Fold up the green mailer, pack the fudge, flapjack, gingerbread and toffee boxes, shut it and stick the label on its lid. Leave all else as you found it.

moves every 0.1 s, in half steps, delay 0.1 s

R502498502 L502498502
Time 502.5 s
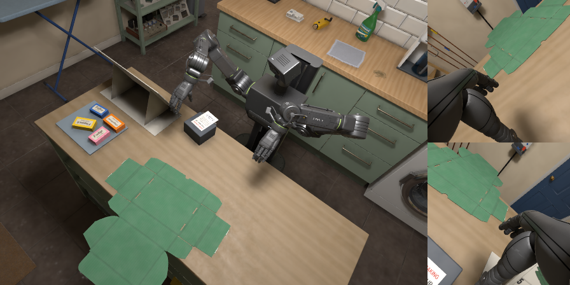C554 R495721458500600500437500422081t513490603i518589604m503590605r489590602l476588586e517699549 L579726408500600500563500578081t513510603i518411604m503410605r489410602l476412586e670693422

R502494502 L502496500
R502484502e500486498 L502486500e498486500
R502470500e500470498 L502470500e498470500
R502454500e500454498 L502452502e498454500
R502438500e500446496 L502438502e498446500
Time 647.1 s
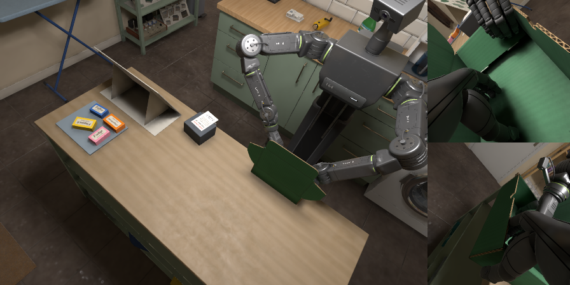C554 R603759433488599489568500427052t513508604i518572605m503573605r489571602l477573592e559666498 L618766394497600496589501455058t513497604i517427605m503425605r489425602l476423591e685665374

R496504498500506498500t500505500r500495500l500495500
R492508495498510498500r500495500l500495500
R488512495498514496500t500504500r501500500l500495500
R486514495498514496500t500504500m499500500r500501500l500495500
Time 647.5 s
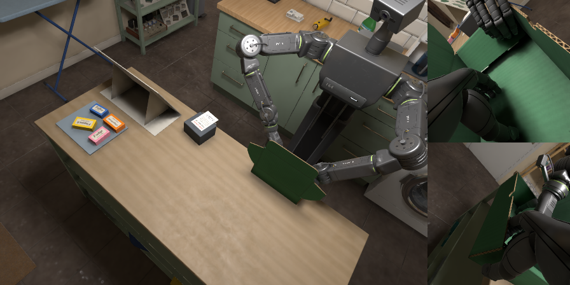C554 R603760432489599488566499424047t513512605i518571605m504573605r490569602l477567592e559668500 L618766395497600496589501455058t513497604i517427605m503425605r489425602l476423591e685665374

R486512495498512496500t500504500l500495500
R488512495500508496500t500504500l500495500
R490510497502502498500t500504500l499500500
R492510499504498500500r500499500l499500500
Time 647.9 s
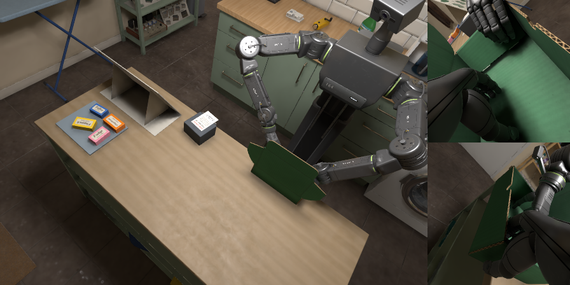C554 R601761432490599489562497422042t513517605i518571605m503573605r490570602l478564592e559670501 L618766395497600496589501455058t513497604i517427605m503425605r489425602l476423591e685665374

R494510502504496500500t500503500r500501500
R494510502504494500500t500503500r499500500l499499500
R494510502504494500500t499503500r500499500
R494510502504494500500t499503500r500499500
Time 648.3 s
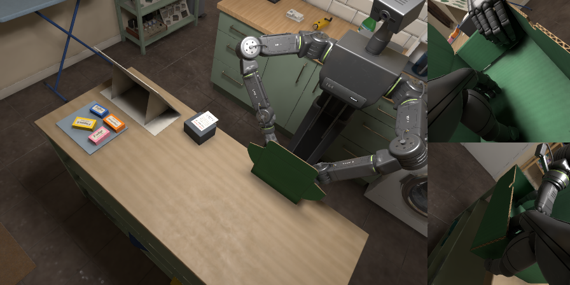C554 R600763432490599490564498423039t513520605i518571605m503573605r489571602l478566591e559668498 L618766395497600496589501455058t513497604i517427605m503425605r489425602l476423591e685665374

R496508502504496500500t500503500
Rt500503500
Rt500503500
Rt500503500
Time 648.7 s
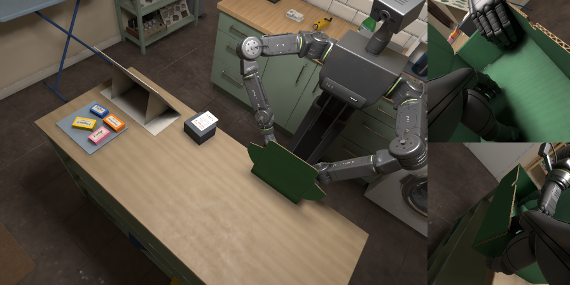C554 R600763432490599491566500425035t513524605i518571605m503573605r489571602l477567591e560667496 L618766395497600496589501455058t513497604i517427605m503425605r489425602l476423591e685665374

R500500500
R500496500t500502500
R500492500t500502500
R500490500t500503500
R500490498t500503500
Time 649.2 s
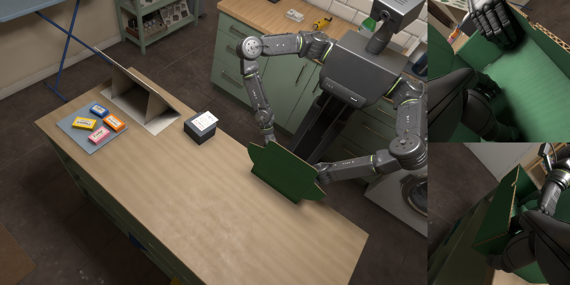C554 R600763432490599491566500425033t513527605i518571605m503573605r489571602l477567591e560666496 L618766394497600496589501455058t513497604i517427605m503425605r489425602l476423591e685665374

R500490500t500503500
Rt500504498i500496500m500498500l499501500
R500496500t502519492i500488499m500494499r500497500
Rt504531483i499481497m501490498r500495500
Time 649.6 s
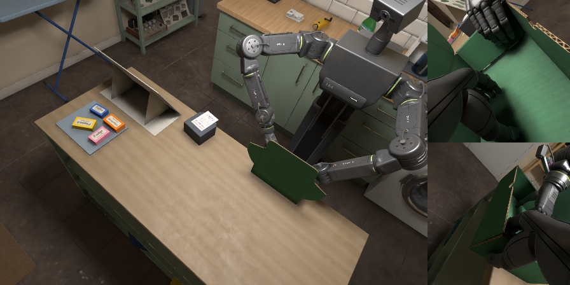C554 R599761432490599491566500425030t513529604i518570605m503572605r489572602l477567591e560665496 L618766394497600496589501455058t513497604i517427605m503425605r489425602l476423591e685665374

Rt505533481i499480497m501489498r500494500
Rt505532481i499483496m500491498r500495499l500496501
Ri500482496m500492499r500495499
Rr500495499
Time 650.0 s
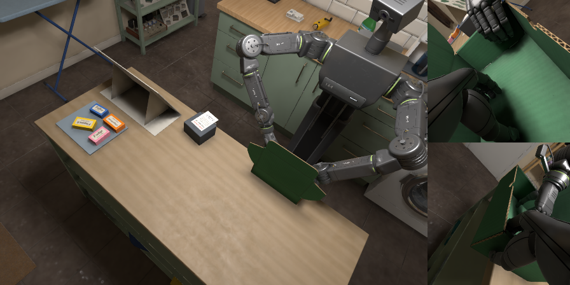C554 R599762433490599491566500425020t513533603i517564605m503567604r489568602l477566592e560665496 L618766395497600496589501455058t512497604i517428605m503426605r489425602l476423591e685665374

Rl500499500
hold
hold
hold
hold
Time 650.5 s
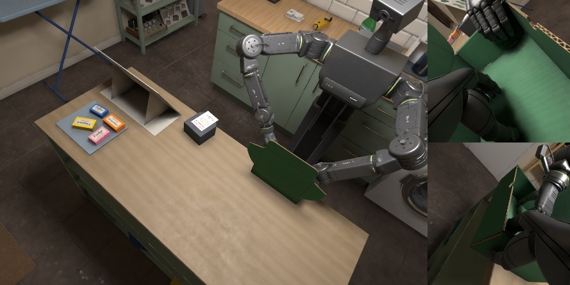C554 R599762433490599491566500425019t513533603i518563605m503566605r489567602l477566592e560665496 L618766395497600496589501455058t513497604i517427605m503426605r489425602l476423591e685665374

hold
hold
hold
hold
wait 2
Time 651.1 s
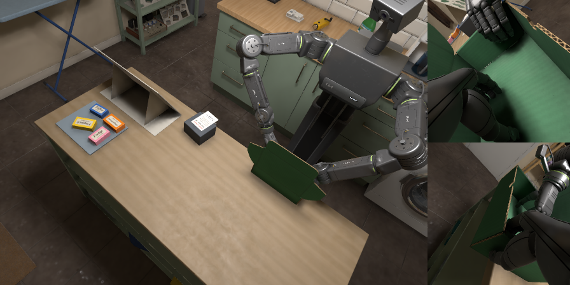C554 R599762433490599491566500425019t513533603i518563605m503566605r489567602l477566592e560665496 L618766395497600496589501455058t513497604i517427605m503426605r489425602l476423591e685665374

hold
hold
hold
hold
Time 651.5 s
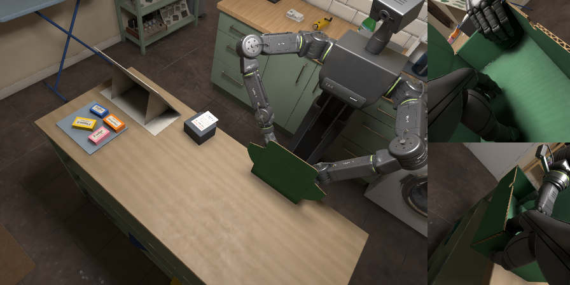C554 R599762433490599491566500425019t513533603i518563605m503566605r489567602l477566592e560665496 L618766395497600496589501455058t513497604i517427605m503426605r489425602l476423591e685665374

hold
hold
hold
hold
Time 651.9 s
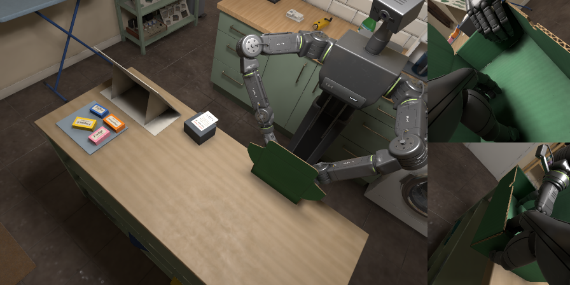C554 R599762433490599491566500425018t513533603i518562605m503565605r489567602l477565592e560665496 L618766395497600496589501455058t512497604i517427605m503426605r489425602l476423591e685665374

Rt505530482i499485496r501496500l501499500
hold
Rm500494498
Rr500496500l500499500
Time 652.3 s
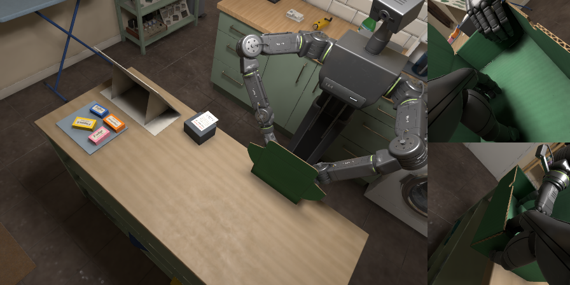C554 R599762433490599491566500425017t513533603i518562605m503565604r490566602l477565592e560665496 L618766395497600496589501455058t512497604i517427605m503426605r489425602l476423591e685665374

hold
hold
Rr500495499
Rt505530483
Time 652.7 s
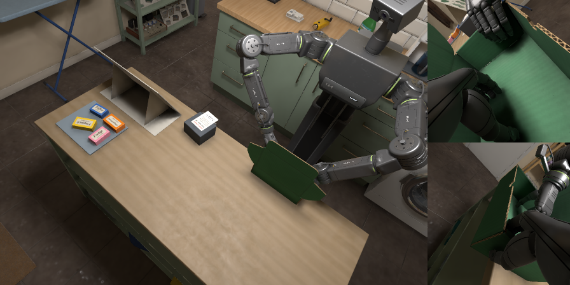C554 R599762433490599491566500425016t513534603i517561605m503564604r490565602l477565592e560665496 L618766395497600496589501455058t512497604i517427605m503426605r489425602l476423591e685665374

hold
Rl499499500
hold
Rt505529483
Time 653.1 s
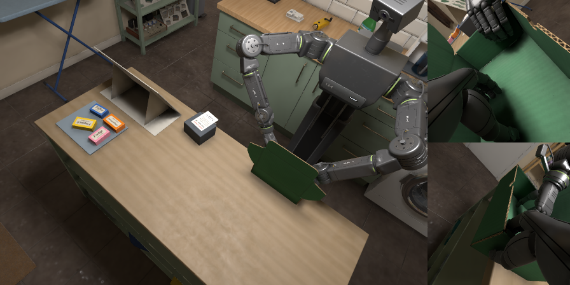C554 R599762433490599491566500425015t513534603i517561604m503563604r489565602l477564592e560664496 L618766395497600496589501455058t512498604i517428605m503426605r489425602l476423591e685665374

Ri500487497
hold
hold
hold
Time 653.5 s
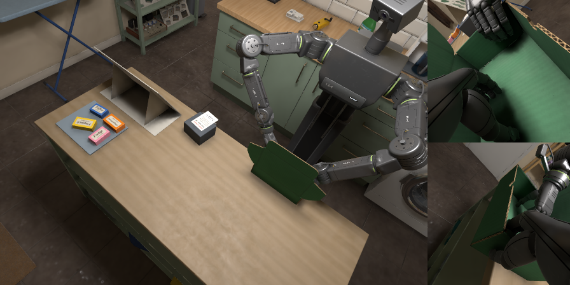C554 R599762433490599492566500425014t513535603i518560604m503563604r489564602l476564592e560664496 L618766395497600496589501455058t512498604i517428605m503426605r489425602l476423591e685665374

R507498493t504526485i499489497m500497499
R509500493t502512495i500495499m500499500r500499500
R509500491t500499500i500501500m500501500r500501500
R509502489l500501500
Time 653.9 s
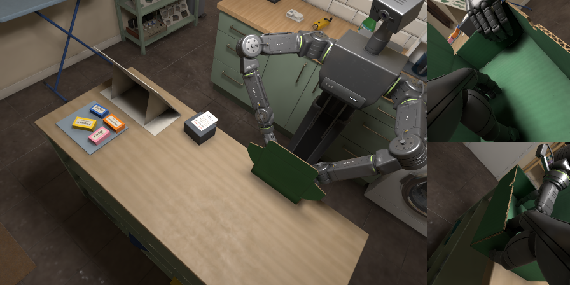C554 R599762432490599491566500425016t513532604i518560604m503563604r489564602l476564592e560665496 L618766395497600496589501455058t512498604i517428605m503426605r489425602l476423591e685665374

Rt500500499i500503500m500503500r500503500l500503500
R507506493t500501499i500503500m500503500r500503500l500504500
R504508496t500501499i500504500m500504500r500504500l500505500
R502508498t500490500i500508501m500507501r500506500l500505500
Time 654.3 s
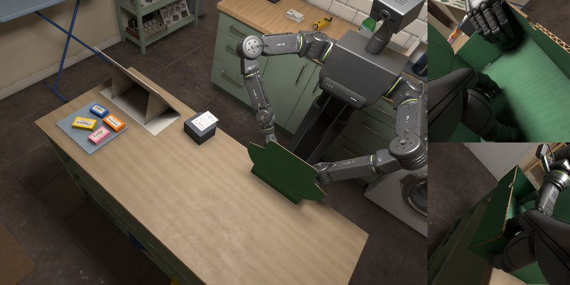C554 R600762431490599491566500425026t512526604i518564605m503566604r489567602l476568592e560665495 L618766395497600496589501455058t512497604i517427605m503426605r489425602l476423591e685665374

R502508498t501486500i500508501m500507501r500504500l500502500
R502508500t501485499i500507500m500505501r500501500l500499500
Rt500492500l500497500
Rt500498500i500499500r500498501l500497500
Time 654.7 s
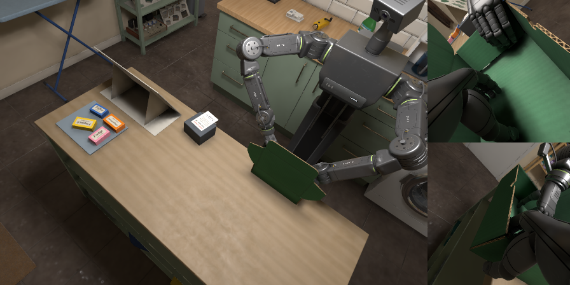C554 R600763431490599491566500425049t513512604i518573605m503573605r489572602l477569592e560667495 L618766395497600496589501455058t513497604i517427605m503425605r489425602l476423591e685665374

Ri500496500
Rt500502500i500494500m500499500r500497501
Ri500495500m500497500
Ri500496500m500496500
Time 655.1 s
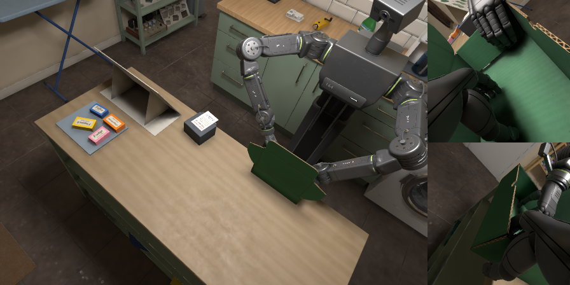C554 R600763431490599491566500425045t513513604i518568605m503572605r489570603l477567592e560667495 L618766395497600496589501455058t513497604i517427605m503425605r489425602l476423591e685665374

Ri500497500m500496500
Ri500497500m500496500
Ri500497500m500496500r501499499
R498502500i500497500
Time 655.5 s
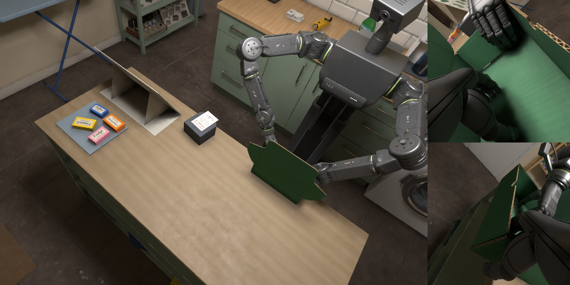C554 R600763432490599491566500425041t513513604i518566605m503568605r489569603l477567592e560667495 L618766395497600496589501455058t513497604i517427605m503425605r489425602l476423591e685665374

Rm500497500r500500499
Rm500497500
Rm500497500r499499500
Rr500498500
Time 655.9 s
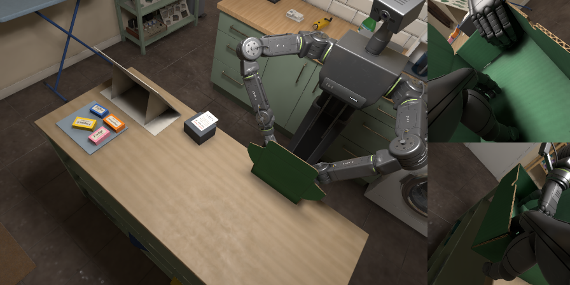C554 R600764432490599491566500425039t513514604i518565605m503566605r489569602l477567592e560667495 L618766395497600496589501455058t513497604i517427605m503425605r489425602l476423591e685665374

Rr500497501
Rt500504500i500495500m500499500r500495500l500496500
Rm500500499r500495500
R498500502i500498500m500501500r500500499l500495500
Rt500503500i500501500m500501500r500501500l500495500
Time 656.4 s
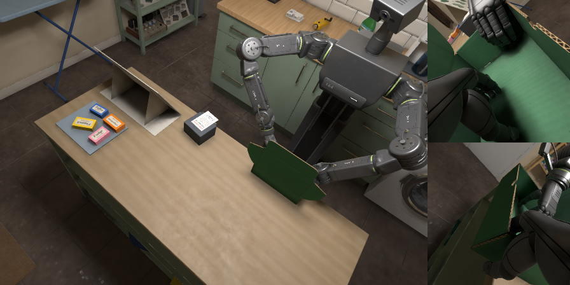C554 R600764432490599491566500425034t513517604i518562605m503565605r489564602l477564592e560667495 L618766395497600496589501455058t513497604i517427605m503425605r489425602l476423591e685665374

Rt500503501l500495500
R498500502l501500500
Rt500504500l500501500
R496500502t500505500
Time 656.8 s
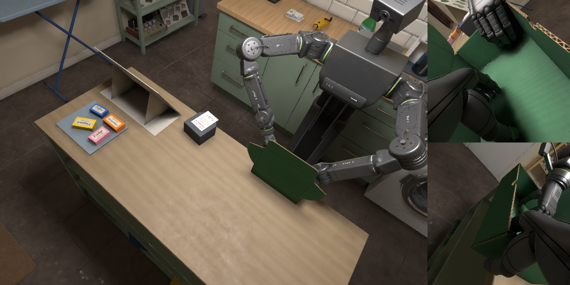C554 R600764432490599491566500425033t513519605i518563605m503566605r489566602l477563592e560667495 L618766395497600496589501455058t513497604i517427605m503425605r489425602l476423591e685665374

R498498502t500505500
R498496502t499504500l500500499
R500494500t499504500l500500499
R500494500t500504500l501500500
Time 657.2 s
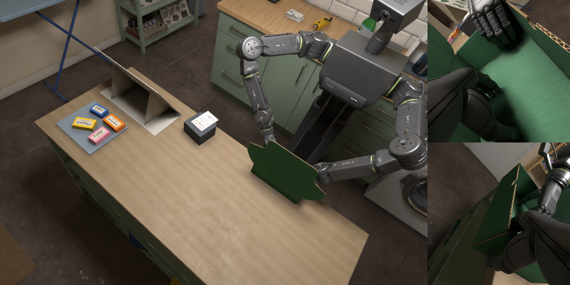C554 R599763432490599491566500425028t513525605i518564605m503566605r489566602l477564591e560666496 L618766395497600496589501455058t513497604i517427605m503425605r489425602l476423591e685665374

R500494500t500504500l500500501
R500492500t500504500
R500492500t500504500
R500492500t500505500l500501500
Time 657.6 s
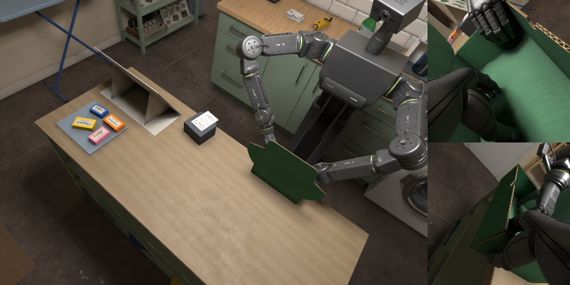C554 R599762432490599491566500425024t513529605i518564606m503566605r489567602l477565592e560665496 L618766395497600496589501455058t513497604i517427605m503425605r489425602l476423591e685665374

Rt501513495i499492499m500496500r500498500
Rt503526486i499484496m500492498r500496499
Rt505535478i499478494m500489497r500494499l500499500
Rt505533479
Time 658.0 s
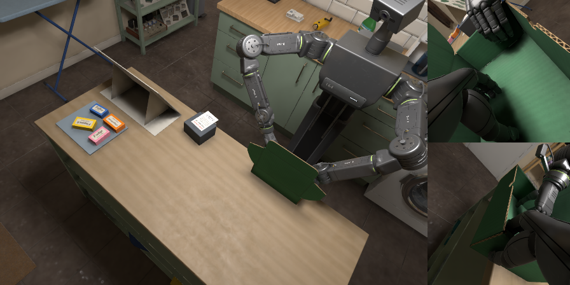C554 R599762432490599491566500425017t512533604i517561605m503564605r489565602l477566592e560665496 L618766395497600496589501455058t513497604i517427605m503426605r489425602l476423591e685665374

Ri500481494m500491498r501495500
Rt505531480r501495500
Rt505531481r500495500l500499500
Rt504527483i499486495m500495498r500496499
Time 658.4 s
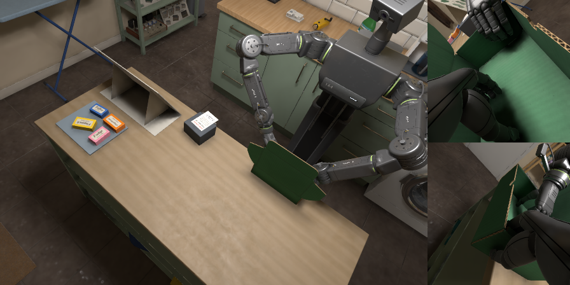C554 R599762433490599492566500424005t513539601i518554604m503558604r490560602l477565592e560665496 L618766394497600496589501455058t512498604i517429605m503426605r489425602l476423591e685665374

Rm500494498r500496499
Rr500496499l500499500
Rt504526485i500487496m501495499
R504500494500496494500t504522488i500489497m501497499r500497500
R502502494499494488500t503520489i500490497
R501504490495492484500t503519490i499492497m500498499
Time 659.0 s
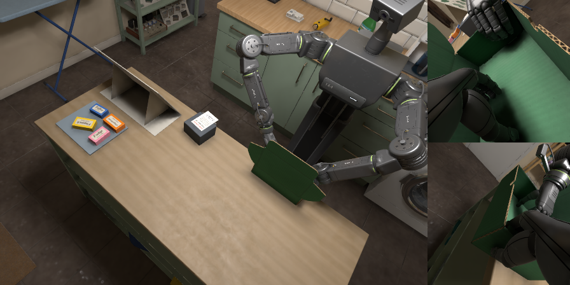C554 R599762433492599492566499425005t513538602i518554604m504557604r489559602l477563592e560663494 L618766394497600496589501455058t512498604i517429605m503426605r489425602l476423591e685665374

R500510494498490480500t503517492i499493498e508496473
R500514496500488480500m500499500e504508480
R500518498504486480500t502516492i500494498
R500522498503488482500t502516493e500530498 Le494510503
